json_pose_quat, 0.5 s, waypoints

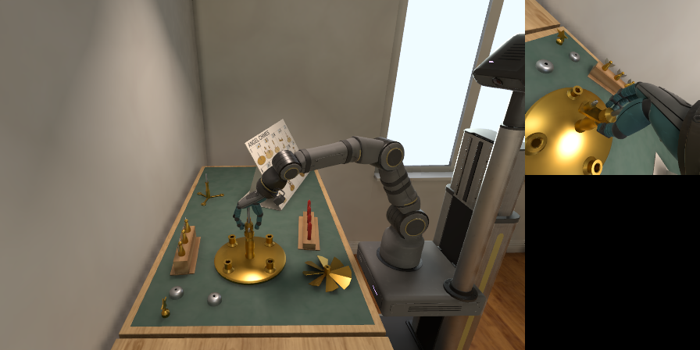R 576 111 926, -1 0 -100, 99 -17 -1, 30, tips 13 18 105, 20 61 105, 5 61 105. Base. Camera 533 860 1414, 0 -92 -40, -100 0 -1
{"arm": {"position": [0.576, 0.111, 0.926], "rotation": [0.003, -0.765, -0.644, 0.006], "gripper": 0.030, "thumb": [0.013, 0.018, 0.105], "index": [0.020, 0.061, 0.105], "middle": [0.005, 0.061, 0.105]}, "base": [0.000, 0.000, 0.000]}

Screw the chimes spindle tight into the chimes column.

{"arm": {"position": [0.577, 0.111, 0.928], "rotation": [-0.002, -0.319, -0.948, 0.000], "gripper": 0.017, "thumb": [0.013, 0.025, 0.105], "index": [0.020, 0.053, 0.105], "middle": [0.005, 0.053, 0.105]}}
